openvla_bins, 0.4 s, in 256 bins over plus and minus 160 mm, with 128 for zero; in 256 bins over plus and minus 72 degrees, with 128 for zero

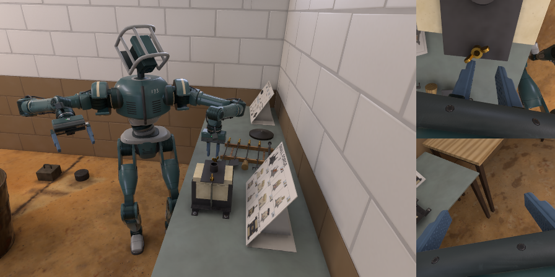R -508 22 1014, 48 79 -37, -81 24 -54, 110. L 23 75 1266, -4 89 45, -98 -13 17, 31. Base. Camera 826, 2 -90 -44

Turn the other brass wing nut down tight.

128 128 128 128 128 128 255 126 139 107 128 128 128 74 128 128 128
